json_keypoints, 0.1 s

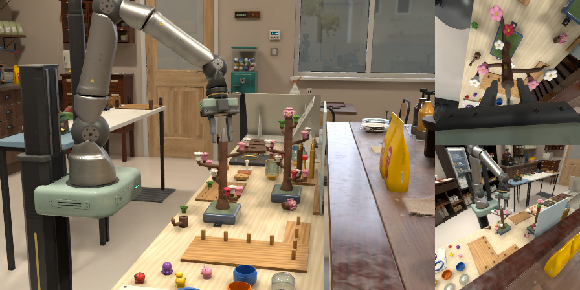R 452 39 250, 17 -28 -94, 87 49 1, 38. Camera 740 -1422 526, -20 96 -19, 98 20 0
{"arm": {"points": [431.3, 72.5, 363.2, 426.3, 24.6, 249.6, 477.1, 53.3, 250.2]}}

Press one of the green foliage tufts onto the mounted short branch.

{"arm": {"points": [420.8, 87.3, 394.8, 411.7, 38.7, 280.8, 468.1, 69.6, 281.3]}}
